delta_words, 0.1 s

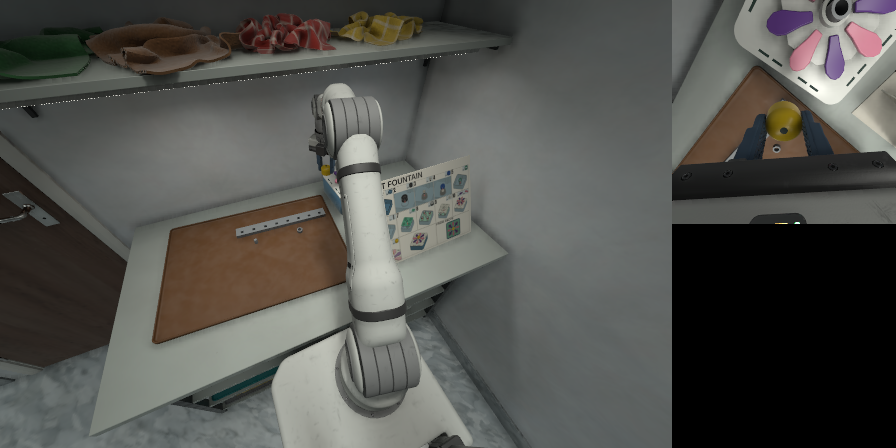R -37 509 751, 0 100 -1, 91 0 -40, 38. Base. Camera 707, 0 74 67, 100 0 0

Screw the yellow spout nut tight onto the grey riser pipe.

R right 60 up 7 away 32 ccw 5 close 37 B500500500
